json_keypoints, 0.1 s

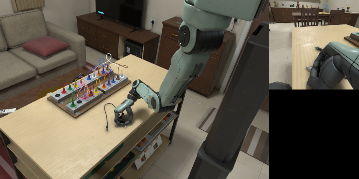R 404 -83 -2, -43 34 -84, 59 81 3, 0, tips 24 42 128, 25 67 130, 8 52 84, -14 49 76. Base. Camera -118 680 931, 43 -69 -58, -81 -58 9
{"arm": {"points": [455.6, -124.0, 98.2, 398.5, -90.9, -2.5, 410.3, -74.8, -1.9], "thumb": [23.8, 41.8, 127.7], "index": [24.9, 66.6, 129.9], "middle": [8.3, 52.3, 84.0], "ring": [-13.7, 48.5, 75.6]}, "base": [0.0, 0.0, 0.000]}

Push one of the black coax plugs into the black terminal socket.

{"arm": {"points": [455.6, -124.7, 105.1, 396.9, -90.6, 5.6, 408.8, -74.6, 6.1], "thumb": [23.8, 52.1, 122.9], "index": [27.0, 56.7, 125.2], "middle": [8.3, 52.3, 80.0], "ring": [-13.0, 48.6, 73.2]}, "base": [-0.2, 0.0, 0.000]}
